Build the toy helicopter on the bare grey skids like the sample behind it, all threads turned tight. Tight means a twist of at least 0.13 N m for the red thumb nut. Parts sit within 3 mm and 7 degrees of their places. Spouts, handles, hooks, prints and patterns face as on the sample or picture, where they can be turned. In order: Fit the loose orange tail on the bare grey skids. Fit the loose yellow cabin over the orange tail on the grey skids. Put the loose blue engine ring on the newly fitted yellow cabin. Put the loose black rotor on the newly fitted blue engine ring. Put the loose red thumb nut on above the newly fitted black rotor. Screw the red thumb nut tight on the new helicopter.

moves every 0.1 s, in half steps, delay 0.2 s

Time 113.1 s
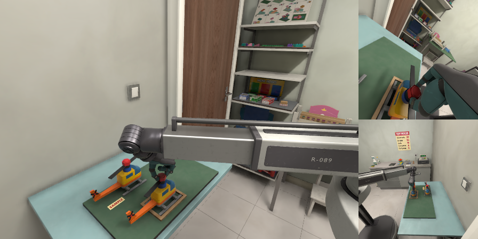C522 R484613396501600501579498562009t514526622i515567623m507533570r492529564l483531557e488563372

hold
hold
hold
Rt501510498i501492499r500500499
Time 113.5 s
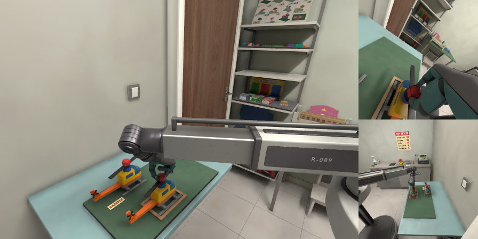C522 R484613396501600501579498562009t516526622i515567623m507533570r492529564l483531557e488563372

R499502504498498501500t500503499i500497499
R499502504496496499500t500499500i500501500r499500500l500500499
R499502504497496499500r499500500l499500500
R499502504498494501500t500499500i500501500r500500499l500500501
R499502503498488501500i500501500r501500500l501500501
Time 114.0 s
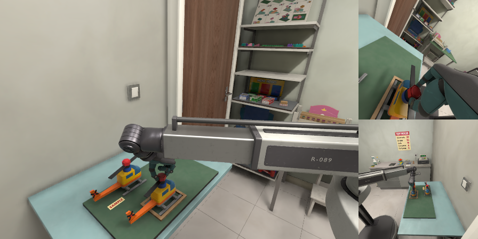C522 R484614396502600499577499563011t515524622i515568623m507533570r491529564l482531556e488563372

R499500503500472500500t501497500i500503500l501500500
R501500502500454500500t500494500i500509500m500500504r500500503l500500502
R501500502498434501500t500495500m500501506l500500508
R501498504498418501500t499498500i500505500m500502511r499501509l500500506
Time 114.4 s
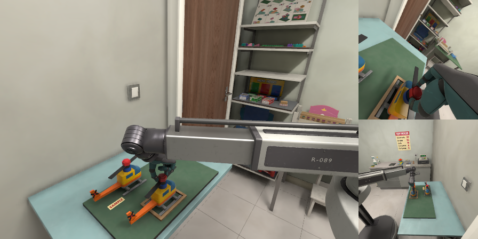C522 R484614396502600499563500578016t516522622i515572623m507533571r492529565l483531557e493563369

R501498504499406503500m500501506l500501509
R503500501499398503500i500499500m500500507l500501503
R503500501499394503500m500501506r500501503l500501502
R501498502499394503500m499502506r500501503l500501502
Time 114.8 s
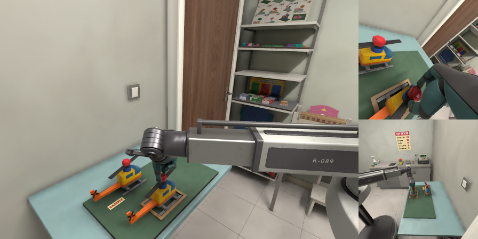C522 R484614396502600498501502600021t515519622i515577623m507534580r491530574l482531565e511562366

R501498504499394504500m500501503r500501504l500501505
R501500504499394504500m500501502r500501503
R501500504499396503500m500501501l500500504
R499500504497396503500l500500502
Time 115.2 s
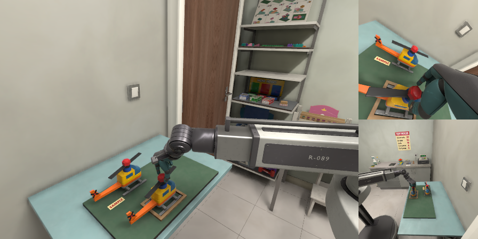C522 R484614396503600500430502572021t515519622i515576623m507535586r491531578l482532569e529562374

R499498504497394503500
R499498504497394503500
R499498504497394503500
R499500504497396503500
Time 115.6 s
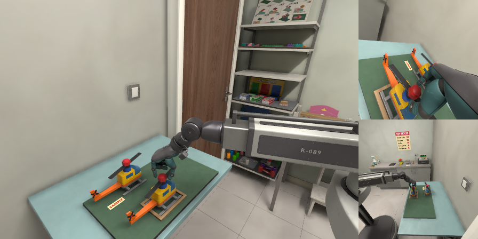C522 R484614396502600501400502503022t515519622i515576623m506536586r492531579l482532571e534562390

R499500503496404501500
R499500503496416501500
R499498503496436501500
R499498503497454499500
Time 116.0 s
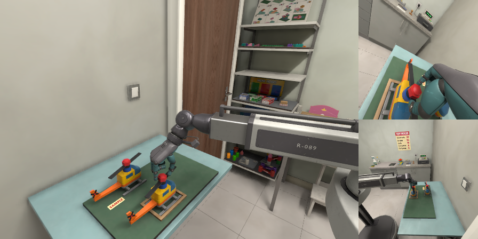C522 R484614397500600501421501438022t515519622i515576623m506536586r492531579l482532571e526563405

R499500503497476499500
hold
R501500502
hold
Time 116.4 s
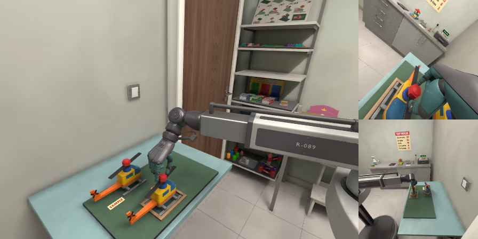C522 R484614397500600500436500423022t515519622i515576623m506536586r492531579l482532571e521563409

Rt500501500i500494500
Rt500504500i500491500
R501500502500502500500i500491499
R501500502499504498500t500504500i500496500
R501500502499504498500t500504500
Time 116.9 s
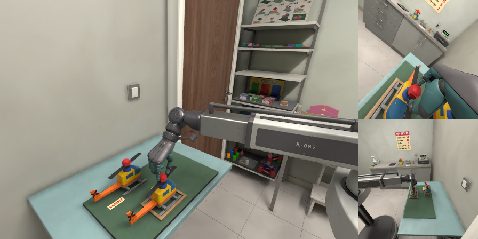C522 R484614397500600499436500423016t515522622i515570623m506536586r492531579l482532571e521563409

R499500503500508500500t500504500i500501500
R499500503500512500500t500504500
R500500500500518500500t500504499i500493499r500500499
R500500500500526500500t501511497i502485498m500499497r500499496l501500497
